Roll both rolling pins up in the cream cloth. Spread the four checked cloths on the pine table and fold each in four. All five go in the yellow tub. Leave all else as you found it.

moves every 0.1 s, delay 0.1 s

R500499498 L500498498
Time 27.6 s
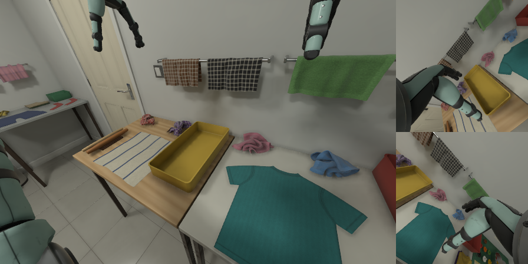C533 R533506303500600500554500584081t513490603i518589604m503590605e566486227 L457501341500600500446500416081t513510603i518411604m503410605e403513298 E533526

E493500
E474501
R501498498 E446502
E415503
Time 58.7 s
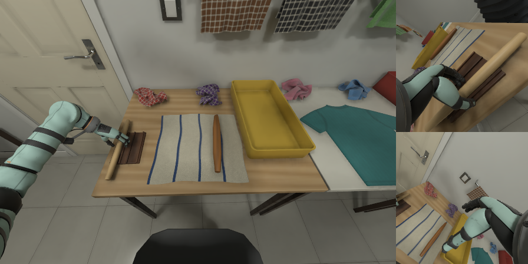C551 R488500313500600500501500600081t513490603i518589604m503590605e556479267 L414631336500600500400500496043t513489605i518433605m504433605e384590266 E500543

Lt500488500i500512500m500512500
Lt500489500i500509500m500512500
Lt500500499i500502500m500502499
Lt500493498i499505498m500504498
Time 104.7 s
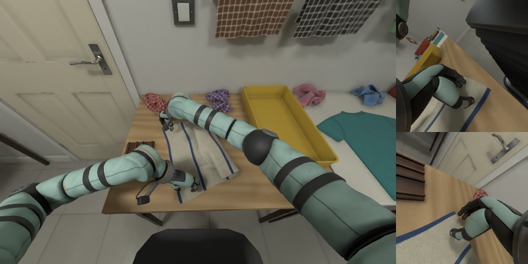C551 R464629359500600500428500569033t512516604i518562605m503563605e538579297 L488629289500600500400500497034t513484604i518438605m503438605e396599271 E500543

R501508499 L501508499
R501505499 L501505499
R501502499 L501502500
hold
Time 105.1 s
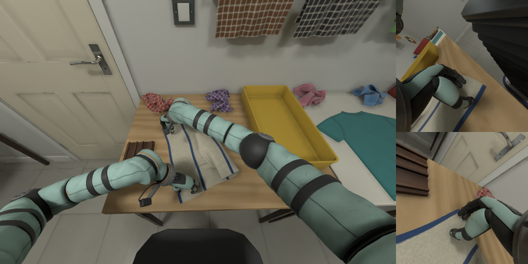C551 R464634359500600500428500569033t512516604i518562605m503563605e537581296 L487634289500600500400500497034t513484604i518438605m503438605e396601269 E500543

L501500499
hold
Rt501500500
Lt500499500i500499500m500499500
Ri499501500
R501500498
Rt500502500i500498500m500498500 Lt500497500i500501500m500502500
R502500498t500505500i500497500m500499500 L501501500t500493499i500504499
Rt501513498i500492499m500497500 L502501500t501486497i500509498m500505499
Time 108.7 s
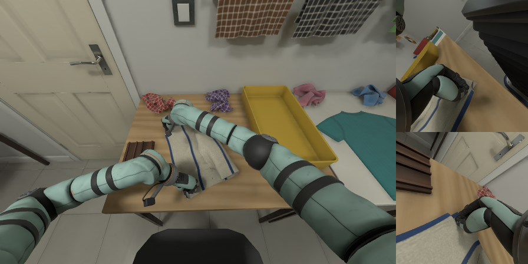C551 R465635358500600500428499569000t512541601i518544604m504544604e540582297 L490635289500600500400500497000t512460601i518457604m503457603e398602270 E500543

R504494502 L502493501
R506486503 L504486502
R507482503t500495504i500498501m500499502 L505483502m500503499
R505488501m500498502 L504489501
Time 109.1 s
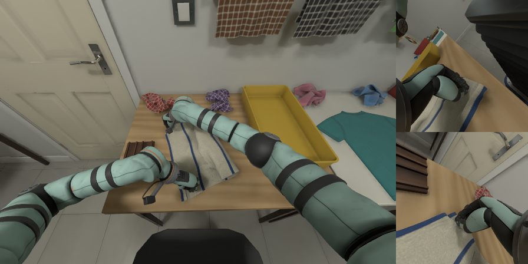C551 R467631359500600500428500569000t512541601i518545604m504544604e541581297 L491631290500600500400500497000t512460601i518456604m503457603e399601272 E500543

Rt501498503i500496500m500497501 Lt501506504i499498502m500499502
Rt501503501i499494499m500495500 Lt501504504i499501502m500502502
Rt500505499i499494498m500495499 Lt501502503
Rt500503499i499497499m500499499 Lt501497499i500504498m501502499
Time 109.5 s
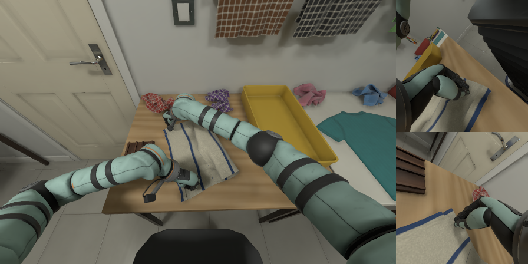C551 R467630359500600500428500569000t512536605i518544606m503542606e542580298 L491630290500600500400500497000t512464604i518454606m503457605e399599274 E500543

Rt501501499i500499500m500501499 Lt501491497i500508497m501503498
Lt501495498i500505498m500502499
Rt501502499i500499500
Rt501503499i500497499m500499500
hold
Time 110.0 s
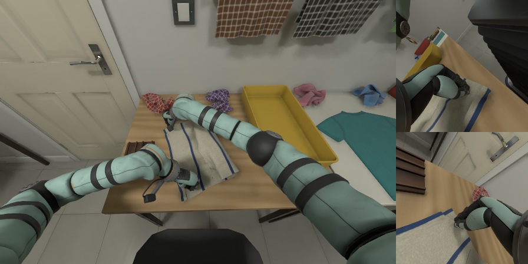C551 R467630359500600500428500569000t512536605i518543606m503542605e542580298 L491630290500600500400500497000t513463604i518456606m503458605e399599274 E500543

hold
Ri499499499
Rt501502499 Lt500496499
Li500504499
Rt501503499
Li500503499m501501500
Rt501504499 Lt500497499
Ri501500500
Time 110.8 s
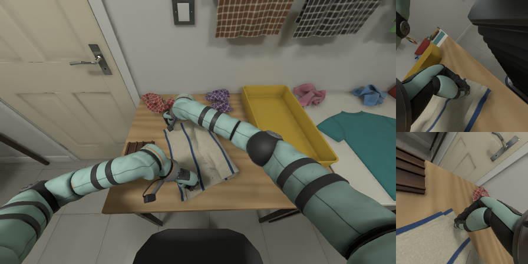C551 R467630359500600500428500569000t512534605i517541605m503542606e542580298 L491630290500600500400500497000t512464605i519457606m503459605e399599274 E500543

Lm500501499
hold
Rt500503499
Rt500502499i500501500 Li499503499
Lt500496499
hold
Rt501503499i500501500
Rt501504499i500500499m500499499
Lt500497499
hold
hold
Ri500501500
hold
hold
hold
Rt500503499
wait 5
R499500490t500501499i501504501m500502500 L499501498t500500499i499500500m500498500
R497503484t500489501i501515503m500512502 L498503496t500511501i501489502m500488502
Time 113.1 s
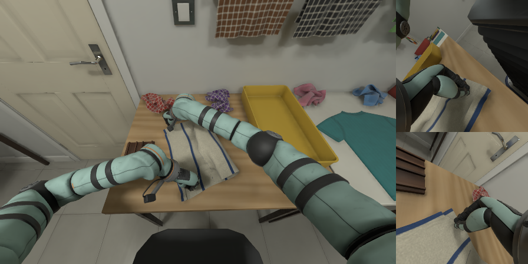C551 R467630359500600500428500569000t511534605i518541605m503541605e542580298 L491630290500600500400500497000t512464605i518456606m504458605e399599274 E500543

R499502488t500477500i503526502m500522502 Lt500522501i501480501m500478501
R500499495t501474500i501527500m500522500 L500499498t500526500i500478500m500476500
Ri499519499m500514499 Li499483498m500484499
Rt501491499i498510498m500510499 Li499490498m500490499
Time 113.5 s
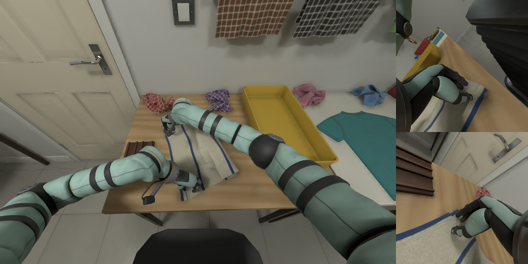C551 R466631355500600500428500569031t511517605i520561608m503559607e544583297 L490631290500600500400500497028t512481606i519440607m503440606e398600273 E500543

hold
hold
Ri500500499
R501499499t500501500 L501500499t501500500
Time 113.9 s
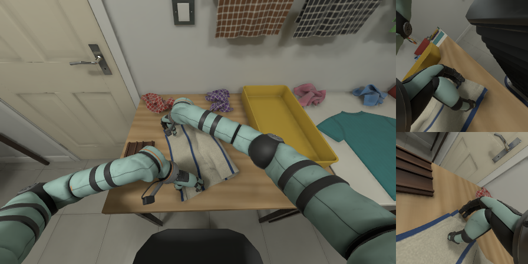C551 R466631355500600500428500569049t512508604i518571606m503569606e544583297 L490631289500600500400500497048t512491604i518430605m503430605e398600272 E500543

R501503499 L501504499
R501507498 L500507499
R501507498 L500507499
R501505499 L501505499
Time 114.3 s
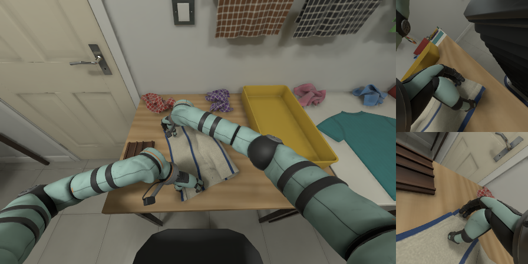C551 R466634355500600500428500569048t512509604i518570605m503569606e543583297 L490634289500600500400500497048t513491604i518430605m503430605e398601271 E500543

R501502499 L501502499
hold
Rm501501500 L501500500500500500500
hold
Rm501502500
